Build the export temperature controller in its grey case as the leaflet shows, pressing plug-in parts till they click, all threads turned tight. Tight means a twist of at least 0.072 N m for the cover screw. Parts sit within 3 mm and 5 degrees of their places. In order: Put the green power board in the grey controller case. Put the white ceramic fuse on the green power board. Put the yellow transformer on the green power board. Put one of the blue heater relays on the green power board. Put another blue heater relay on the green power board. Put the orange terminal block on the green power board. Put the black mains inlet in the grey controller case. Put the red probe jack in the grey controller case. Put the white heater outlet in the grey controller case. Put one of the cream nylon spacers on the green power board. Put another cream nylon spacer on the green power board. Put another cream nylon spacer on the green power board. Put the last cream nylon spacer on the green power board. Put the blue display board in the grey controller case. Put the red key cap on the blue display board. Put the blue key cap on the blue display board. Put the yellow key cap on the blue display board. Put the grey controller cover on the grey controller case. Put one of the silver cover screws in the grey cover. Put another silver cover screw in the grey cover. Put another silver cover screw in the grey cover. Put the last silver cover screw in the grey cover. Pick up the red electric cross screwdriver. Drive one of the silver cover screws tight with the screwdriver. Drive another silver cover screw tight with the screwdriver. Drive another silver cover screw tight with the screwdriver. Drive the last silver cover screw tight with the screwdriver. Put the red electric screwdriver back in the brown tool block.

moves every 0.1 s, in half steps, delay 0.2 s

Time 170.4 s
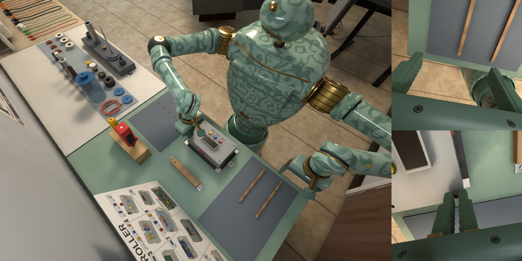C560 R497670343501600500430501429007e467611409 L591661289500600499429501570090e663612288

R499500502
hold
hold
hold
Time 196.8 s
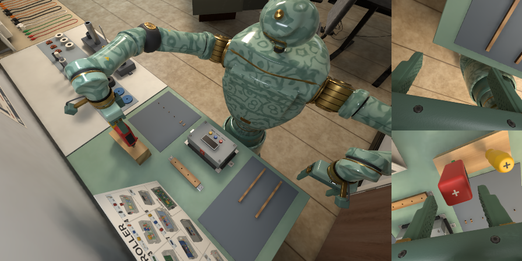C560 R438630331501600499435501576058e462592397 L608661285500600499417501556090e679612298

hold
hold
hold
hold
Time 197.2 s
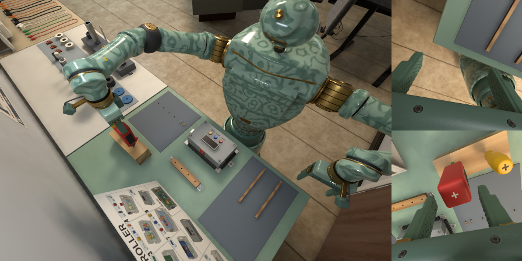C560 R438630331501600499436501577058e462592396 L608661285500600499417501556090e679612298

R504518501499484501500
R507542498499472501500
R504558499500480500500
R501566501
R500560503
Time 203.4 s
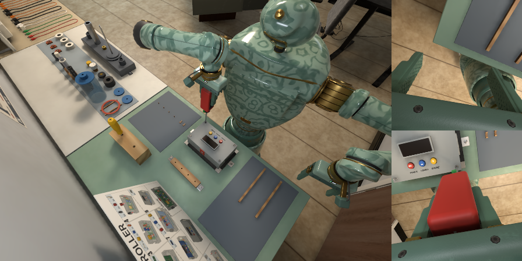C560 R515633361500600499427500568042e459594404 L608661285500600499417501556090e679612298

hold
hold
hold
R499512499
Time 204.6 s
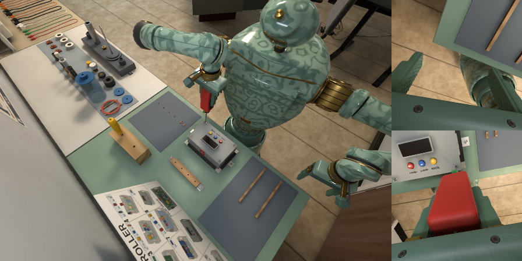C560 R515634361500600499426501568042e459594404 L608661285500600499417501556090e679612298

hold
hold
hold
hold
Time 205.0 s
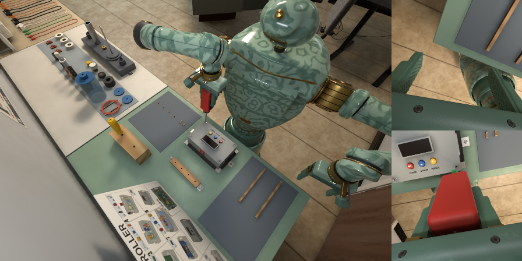C560 R515634361500600499426500568042e459594404 L608661285500600499417501556090e679612298

hold
R497512500
hold
hold
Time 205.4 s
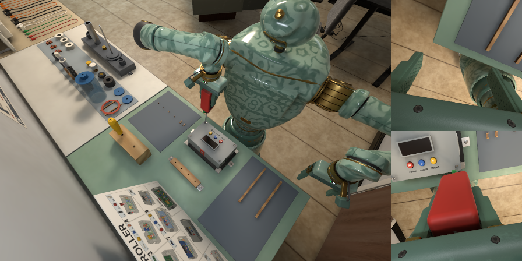C560 R515634361500600500425500566042e459594404 L608661285500600499417501556090e679612298

hold
hold
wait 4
R499508501500494500500
R500504500500486500500
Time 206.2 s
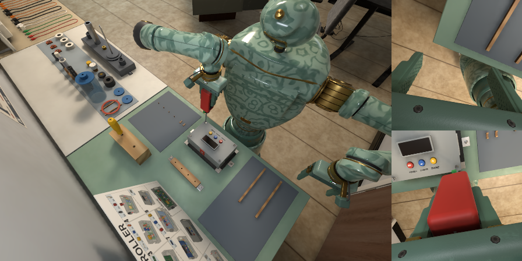C560 R515634361500600499425500566042e459594404 L608661285500600499417501556090e679612298

R500498500
R501490501
R501480501
R506474497500498500500
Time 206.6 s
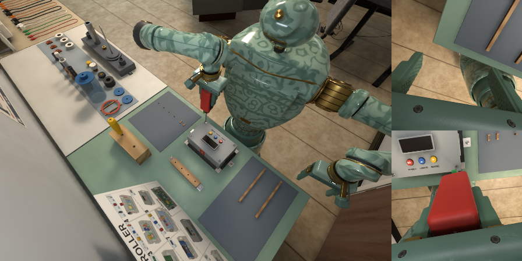C560 R515634361500600500421500562042e459594404 L608661285500600499417501556090e679612298

R527476476
R552480450500502500500
R574486430499506501500
R587492420499508501500
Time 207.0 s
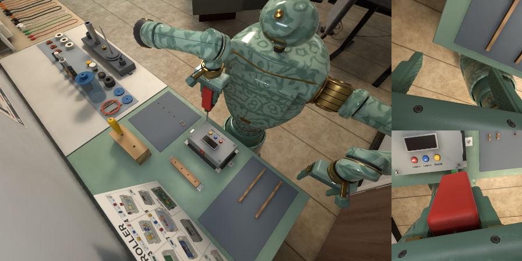C560 R517630359500600500421500561042e461591401 L608660285500600499417501556090e679612298

R588496418499508499500
R582500421499506499500
R563508438499506499500
R543512458
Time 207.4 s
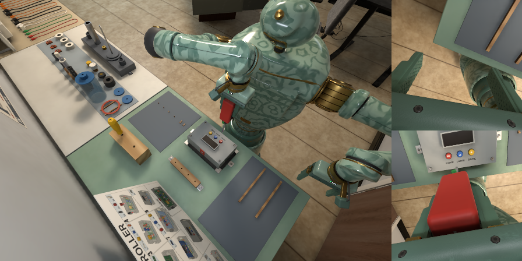C560 R532628344499600500424499565042e475587380 L608661285500600499417501556090e678612298

R521508481
R506502494
hold
hold
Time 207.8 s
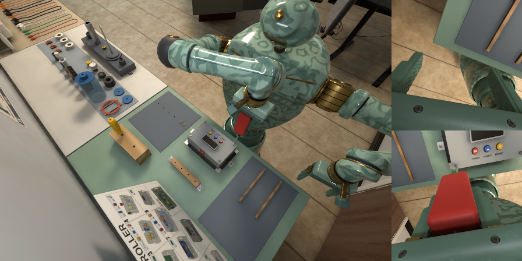C560 R545630332500600500426500567042e485587370 L608661285500600499417501556090e678612298

hold
R500506503500502500500
R500512503
R501514501
R501512501499500501500
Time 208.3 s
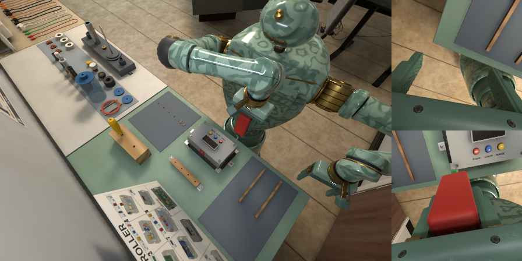C560 R545630332500600500426500567042e485588370 L608661285500600499417501556090e679612298

R501510501
R500514500
R499516499
hold
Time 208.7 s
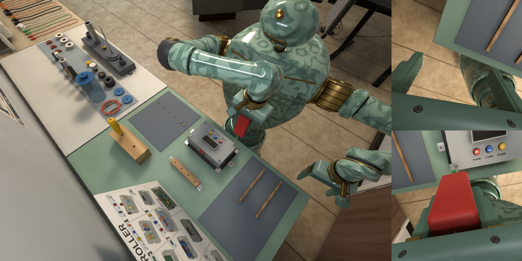C560 R545633332500600499427500568042e485589370 L608661285500600499417501556090e679612298

hold
hold
R499516499
hold
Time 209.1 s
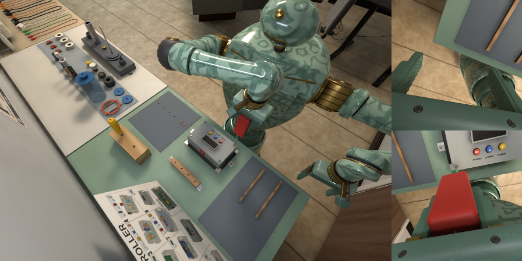C560 R545633332500600499427500568042e485589370 L608661285500600499417501556090e679612298

hold
R499516499
hold
hold
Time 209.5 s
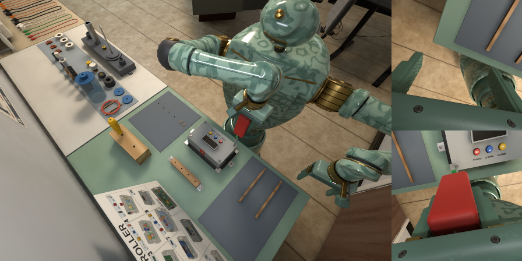C560 R545633332500600499427500568042e485589370 L608661285500600499417501556090e679612298

R499516499
hold
hold
R499516499
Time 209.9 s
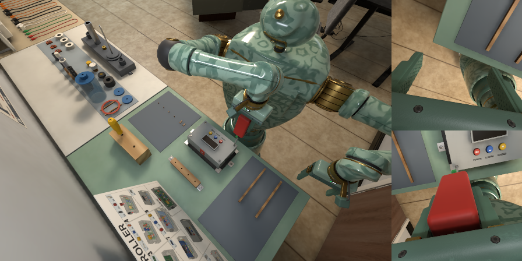C560 R545633332500600499427500568042e485589370 L608661285500600499417501556090e679612298

hold
hold
hold
R499516499
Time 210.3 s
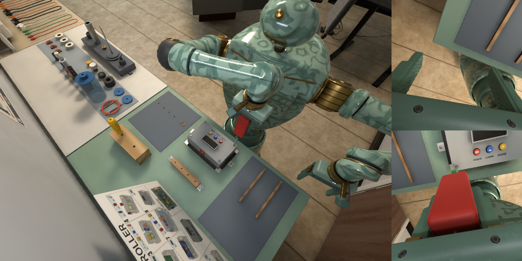C560 R545633332500600499427500568042e484589369 L608661285500600499417501556090e679612298

hold
hold
hold
hold
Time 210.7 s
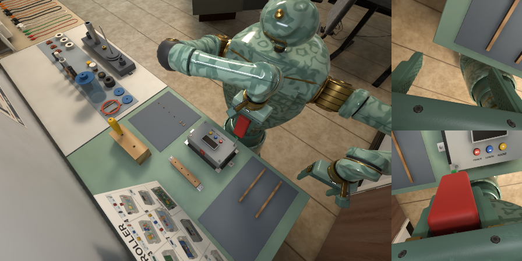C560 R545633332500600499427500568042e484589369 L608661285500600499417501556090e679612298

R500516500
hold
hold
hold
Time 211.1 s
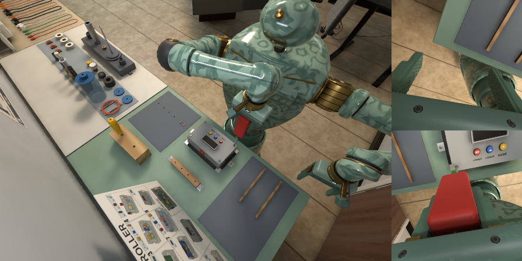C560 R545634332500600499426500568042e484589369 L608661285500600499417501556090e679612298

hold
hold
hold
hold
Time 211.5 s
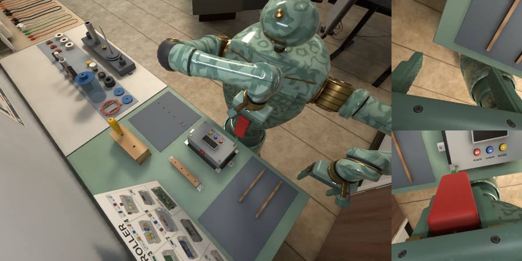C560 R545634332499600499425500567042e485589369 L608661285500600499417501556090e679612298

hold
hold
hold
hold
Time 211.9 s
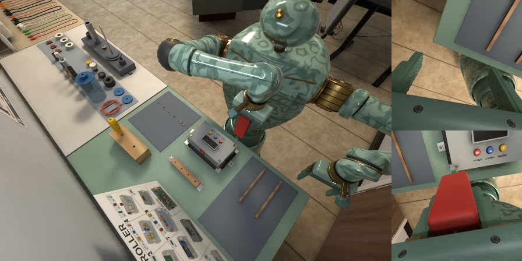C560 R545634332499600499425500566042e485589369 L608661285500600499417501556090e679612298

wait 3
R499510499501494499500
R499506499501486499500
R500498500500492500500
R501492504499500501500
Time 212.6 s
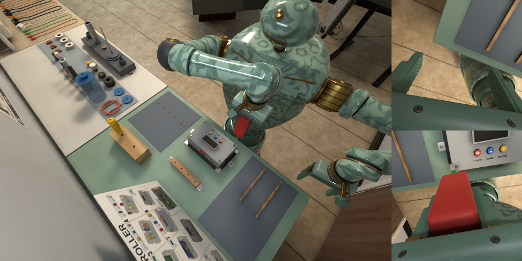C560 R545634332500600499423500564042e484589369 L608661285500600499417501556090e678612298

R501482504499500501500
R499474499500496500500
R480474478500500500500
R457480455500506500500
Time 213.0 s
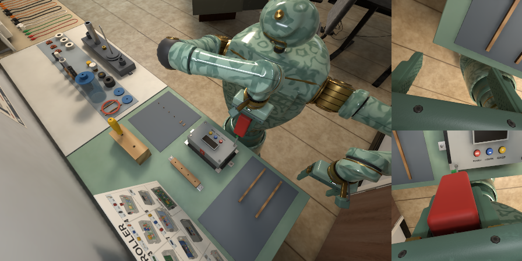C560 R545631332499600499422500562042e485588370 L608661285500600499417501556090e679612298

R438486437500508500500
R431494430499510499500
R444504446499508499500
R464512465499504501500
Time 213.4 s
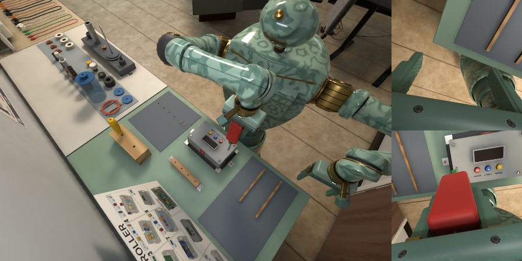C560 R535628321500600500424500565042e485586371 L608661285500600499417501556090e679612298

R483508483
R496502496
hold
hold
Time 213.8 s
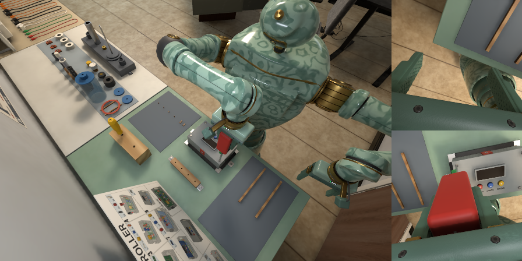C560 R528630315500600500426500567042e484587371 L608661285500600499417501556090e679612298

hold
R501504501
R501510501
R501512501501502499500
R500512500
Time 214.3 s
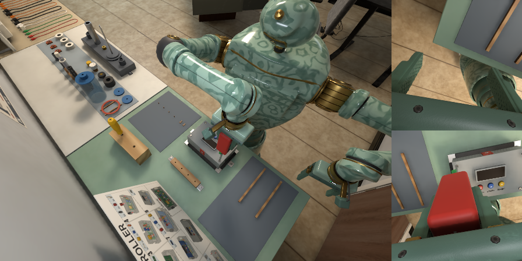C560 R528631314500600499426500567042e484587371 L608661285500600499417501556090e679612298

R500510500500500500500
R501514501
R500516500
hold
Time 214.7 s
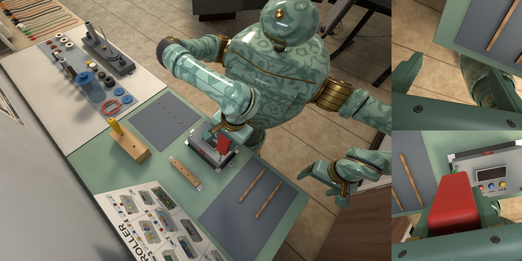C560 R528632315500600500427500568042e484589370 L608661285500600499417501556090e679612298

hold
R500516500
hold
R500516500
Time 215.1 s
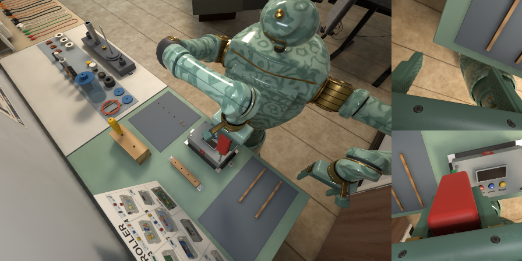C560 R528633315500600500427500568042e484589370 L608661285500600499417501556090e679612298

hold
hold
R500516500
hold
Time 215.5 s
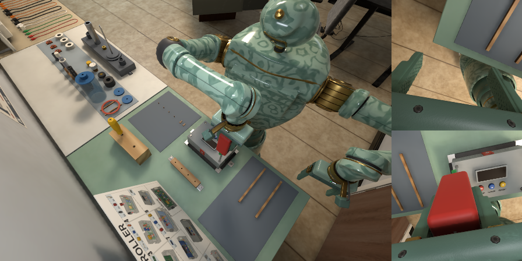C560 R528633315500600500427500568042e484589370 L608661285500600499417501556090e679612298

hold
R500516500
hold
hold
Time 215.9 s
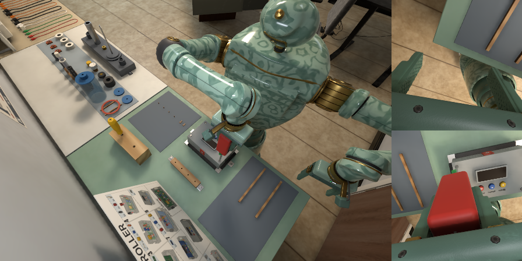C560 R528633315500600500427500568042e484589370 L608661285500600499417501556090e679612298

hold
R500516500
hold
hold
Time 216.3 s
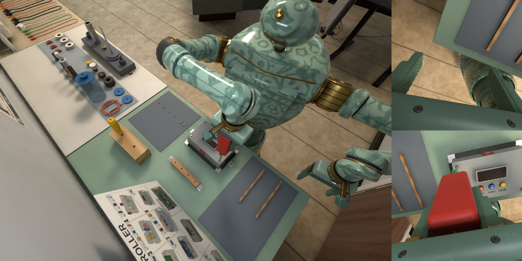C560 R528633315500600500427500568042e484589370 L608661285500600499417501556090e679612298

hold
hold
R500516500
hold
